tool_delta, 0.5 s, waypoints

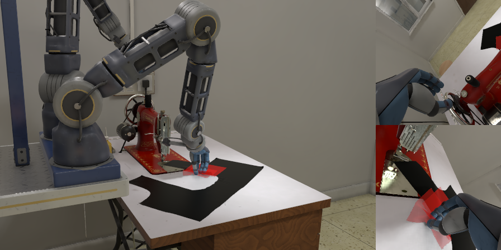R 39 443 1223, 1 100 4, 39 -4 92, 1, tips 13 30 104, 17 43 104, 3 44 104, -10 44 101. L -206 129 1522, 0 100 0, -90 0 -43, 27, tips 13 -20 104, 18 -60 105, 4 -59 105, -10 -60 102. Camera 455, 0 22 97, 100 -1 0

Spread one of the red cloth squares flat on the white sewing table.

R499502467500500500499t500503500i500500500m500501500r500500500 L500500500500500500500t500500500i500500500m500500500r500500500
